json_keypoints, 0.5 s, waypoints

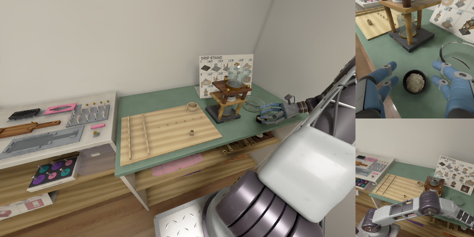R 664 -483 853, 54 62 -57, 76 -65 0, 74, tips 18 -45 147, 18 45 146, -18 45 147, -18 -45 147. Head -18 43. Camera 315 164 1313, 70 -23 -68, -31 -95 0
{"arm": {"points": [600.1, -557.8, 921.8, 628.5, -452.4, 853.3, 700.1, -513.7, 853.5], "thumb": [18.5, -45.3, 147.0], "index": [18.4, 44.9, 146.5], "middle": [-18.4, 44.9, 146.8], "ring": [-18.4, -44.6, 146.8]}, "head": [-0.317, 0.745]}

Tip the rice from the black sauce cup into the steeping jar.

{"arm": {"points": [601.7, -557.9, 904.0, 628.9, -452.7, 834.6, 700.7, -513.7, 834.2], "thumb": [18.5, -45.1, 147.0], "index": [18.4, 45.4, 146.6], "middle": [-18.4, 46.2, 146.9], "ring": [-18.4, -45.0, 146.8]}, "head": [-0.319, 0.744]}
